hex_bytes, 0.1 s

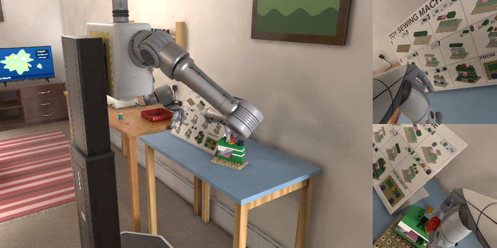R 214 578 1522, 0 100 0, 56 0 83, 14, tips 16 29 120, 18 71 122, 7 49 68, -12 46 60. L -48 575 1724, 0 100 0, -44 0 -90, 29, tips 15 -19 122, 17 -81 123, 7 -47 80, -11 -44 71. Base. Camera 687, 0 31 95, 100 1 0

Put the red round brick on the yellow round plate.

8008057E5800800800DBA800800800800800800800800800800800800800800800800800800BA6800800800800800800800800800800800800800800800
